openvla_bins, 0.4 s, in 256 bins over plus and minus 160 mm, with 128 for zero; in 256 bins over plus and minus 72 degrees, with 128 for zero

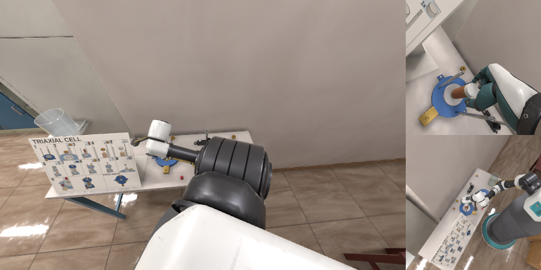R -212 39 715, 6 61 79, -48 -67 56, 28, tips 15 17 124, 15 76 125, 7 43 73, -10 41 63, -21 39 58. Base. Head -69 50. Camera 714, 0 -64 -77

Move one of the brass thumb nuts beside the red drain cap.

126 112 109 128 126 126 73 128 128 128 128 128 128 128 128 129 128 127 130 128 128 128 128 128 128 128 128
